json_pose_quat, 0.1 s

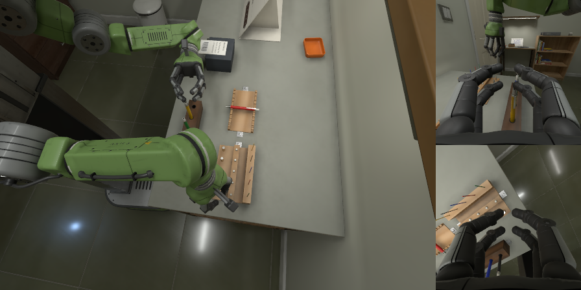R 520 -218 163, 11 -8 -99, -62 -79 0, 12, tips 18 -15 146, 18 14 147, -18 14 147, -18 -14 147. L 422 76 191, 8 -100 -1, -100 -8 -2, 18, tips 18 17 146, 18 -17 146, -18 -17 147, -18 17 147. Base. Camera 561 -295 716, -7 37 -93, 100 6 -5
{"right": {"position": [0.520, -0.218, 0.163], "rotation": [0.020, 0.943, -0.326, 0.066], "gripper": 0.012, "thumb": [0.018, -0.015, 0.146], "index": [0.018, 0.014, 0.147], "middle": [-0.018, 0.014, 0.147], "ring": [-0.018, -0.014, 0.147]}, "left": {"position": [0.422, 0.076, 0.191], "rotation": [0.473, 0.518, -0.486, 0.522], "gripper": 0.018, "thumb": [0.018, 0.017, 0.146], "index": [0.018, -0.017, 0.146], "middle": [-0.018, -0.017, 0.147], "ring": [-0.018, 0.017, 0.147]}, "base": [0.000, 0.000, 0.000]}

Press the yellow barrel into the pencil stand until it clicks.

{"right": {"gripper": 0.013, "thumb": [0.018, -0.014, 0.146]}, "left": {"position": [0.426, 0.077, 0.190], "rotation": [0.473, 0.517, -0.486, 0.523], "middle": [-0.018, -0.018, 0.147], "ring": [-0.018, 0.017, 0.146]}}
